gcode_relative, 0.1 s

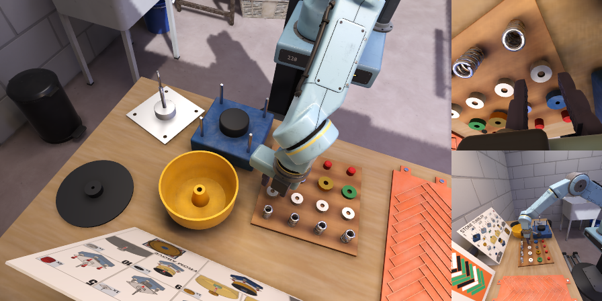R 687 52 45, 0 -1 -100, -21 -98 1, 34. Base. Camera 1013 39 605, -54 -20 -82, -38 93 3

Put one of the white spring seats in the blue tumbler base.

G91 G1 X-0.5 Y-1.0 Z-5.1 A0.2 B-0.1 C0.2 S33.9
